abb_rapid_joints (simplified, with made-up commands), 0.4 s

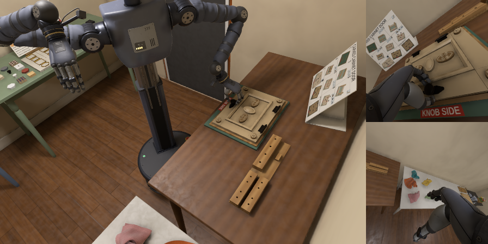R joints -4 110 43 126 102 -81 48, 400 -300 563, 0 0 -100, 100 0 0, 96, tips 15 -12 123, 21 106 124, 4 106 125, -13 107 122, -28 104 102. L joints -11 74 -49 126 -5 -74 121, 285 389 60, 1 1 -100, -69 -72 -1, 36, tips 15 -21 125, 24 -71 125, 6 -72 125, -10 -40 61, -22 -40 55. Torso joints 877. Base. Camera 1214 -179 1052, -67 18 -72, 37 92 -11
T_ROB_R: MoveAbsJ [-4.4,109.9,42.7,125.6,101.9,-81.0,48.1], v10, fine, tool0;
T_ROB_R: g_MoveTo 96.0;
T_ROB_R: Set_thumb [15.0,-12.1,123.1];
T_ROB_R: Set_index [21.1,105.7,124.2];
T_ROB_R: Set_middle [4.0,106.3,125.3];
T_ROB_R: Set_ring [-12.5,106.7,121.6];
T_ROB_R: Set_little [-28.2,104.4,102.2];
T_ROB_L: MoveAbsJ [-11.4,73.7,-49.2,125.9,-4.7,-74.1,121.2], v10, fine, tool0;
T_ROB_L: g_MoveTo 35.6;
T_ROB_L: Set_thumb [15.2,-20.7,124.8];
T_ROB_L: Set_index [24.0,-71.1,125.2];
T_ROB_L: Set_middle [6.2,-71.6,125.4];
T_ROB_L: Set_ring [-9.6,-40.2,61.3];
T_ROB_L: Set_little [-21.5,-39.8,55.1];
Set_torso [877.4];
Set_base [0.0,0.0,0.0];

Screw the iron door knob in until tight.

T_ROB_R: MoveAbsJ [-4.4,110.0,42.7,125.7,101.9,-81.0,48.2], v10, fine, tool0;
T_ROB_R: Set_thumb [14.9,-12.0,123.1];
T_ROB_L: MoveAbsJ [-7.1,59.2,-40.9,122.0,9.4,-100.7,135.0], v150, fine, tool0;
T_ROB_L: g_MoveTo 12.0;
T_ROB_L: Set_thumb [14.6,-23.9,124.3];
T_ROB_L: Set_index [24.1,-64.2,125.2];
T_ROB_L: Set_middle [6.2,-62.8,125.4];
T_ROB_L: Set_ring [-9.6,-40.2,65.8];
T_ROB_L: Set_little [-21.5,-38.8,59.7];
Set_base [-0.2,0.1,0.0];
